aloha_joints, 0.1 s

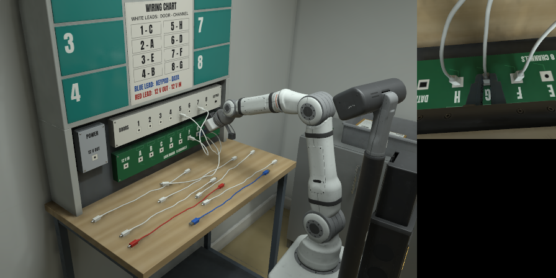R joints 12 8 104 14 23 -19, 660 -104 118, 73 -5 -69, 7 100 -1, 11. Torso joints 289. Base. Camera -236 1134 774, 52 -75 -41, -81 -58 2
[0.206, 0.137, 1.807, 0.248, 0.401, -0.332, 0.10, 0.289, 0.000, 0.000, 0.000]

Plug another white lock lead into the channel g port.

[0.206, 0.136, 1.812, 0.266, 0.385, -0.346, 0.23, 0.289, 0.000, 0.000, 0.000]
